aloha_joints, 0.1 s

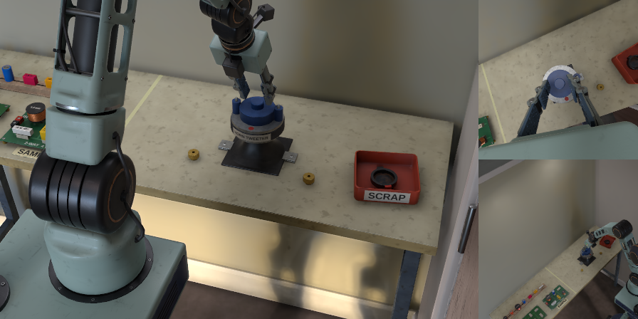R joints 0 24 -9 118 16 14 -15, 564 -76 162, 42 -6 -91, -14 -99 0, 43. Torso joints 376. Base. Camera -527 -402 944, 72 24 -64, 30 -95 -2
[0.008, 0.413, -0.160, 2.058, 0.277, 0.245, -0.256, 0.31, 0.376, 0.000, 0.000, 0.000]

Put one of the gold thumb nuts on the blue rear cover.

[-0.094, 0.378, -0.220, 2.026, 0.189, 0.373, -0.227, 0.33, 0.376, 0.000, 0.000, 0.000]
